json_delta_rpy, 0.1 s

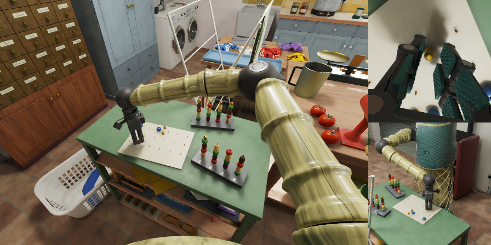R 714 225 44, 0 0 -100, 91 41 -1, 23. Base. Head 0 43. Camera 134 0 681, 74 0 -68, 0 -100 0

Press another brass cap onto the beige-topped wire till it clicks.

{"arm": {"position": {"x": -0.8, "y": 0.6, "z": -2.5}, "rotation": {"roll": 0.0, "pitch": 0.0, "yaw": -0.4}}}
